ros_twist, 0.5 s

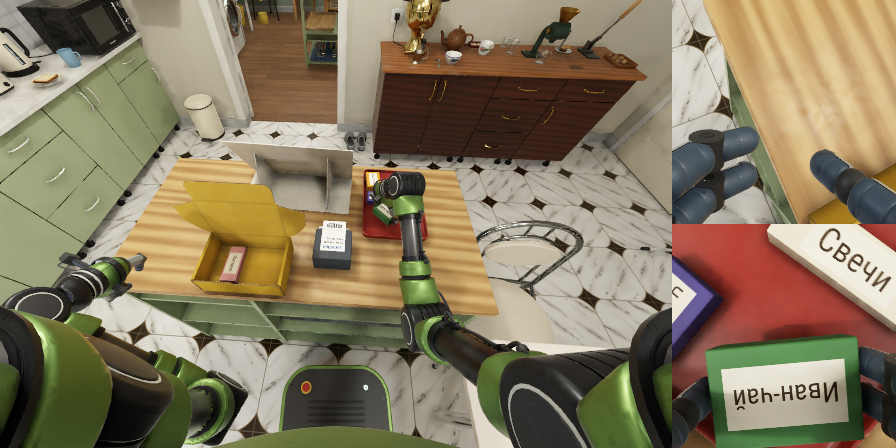R 647 -175 63, 15 -17 -97, -77 -64 0, 74, tips 0 -45 145, 12 46 147, -12 46 147. L 355 511 173, 40 34 -85, 82 -54 17, 29, tips 0 24 146, 12 -23 146, -12 -23 147. Base. Head 0 54. Camera 106 1 745, 58 0 -81, 0 -100 0

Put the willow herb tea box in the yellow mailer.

right_twist: {linear: {x: -0.099, y: 0.101, z: 0.091}, angular: {x: 0.00, y: -0.01, z: 0.19}}
right_gripper: {position: 0.059}
right_thumb: {thumb_x: 0.000, thumb_y: 0.000, thumb_z: 0.000}
right_index: {index_x: 0.000, index_y: 0.000, index_z: 0.000}
right_middle: {middle_x: 0.000, middle_y: 0.000, middle_z: 0.000}
left_twist: {linear: {x: 0.000, y: 0.000, z: 0.000}, angular: {x: 0.00, y: 0.00, z: 0.00}}
left_gripper: {position: 0.029}
left_thumb: {thumb_x: 0.000, thumb_y: 0.000, thumb_z: 0.000}
left_index: {index_x: 0.000, index_y: 0.000, index_z: 0.000}
left_middle: {middle_x: 0.000, middle_y: 0.000, middle_z: 0.000}
cmd_vel: {linear: {x: 0.000, y: 0.000}, angular: {z: 0.000}}
head: {pan: 0.00, tilt: 0.00}
